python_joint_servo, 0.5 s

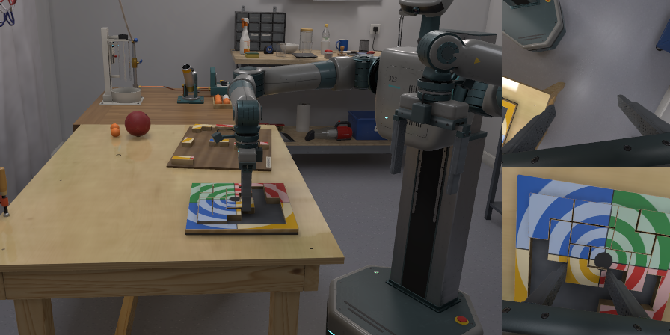R joints 86 22 -92 81 -93 86 92, 680 -94 39, -1 0 -100, -54 -84 0, 78. L joints 111 58 -94 91 101 -103 35, 603 427 258, 0 0 -100, 0 100 0, 128. Torso joints 594. Base. Camera 1484 1032 620, -56 -76 -33, -81 58 2
right.servo_j([1.509, 0.382, -1.604, 1.422, -1.617, 1.506, 1.608])
right.gripper.move(0.078)
left.servo_j([1.932, 1.008, -1.643, 1.595, 1.769, -1.797, 0.604])
left.gripper.move(0.128)
torso.move(0.594)
base.move(0.000, 0.000, 0.000)

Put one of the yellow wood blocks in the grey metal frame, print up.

right.servo_j([1.503, 0.382, -1.607, 1.421, -1.625, 1.499, 1.608])
right.gripper.move(0.066)
left.servo_j([1.932, 1.007, -1.643, 1.594, 1.769, -1.797, 0.603])
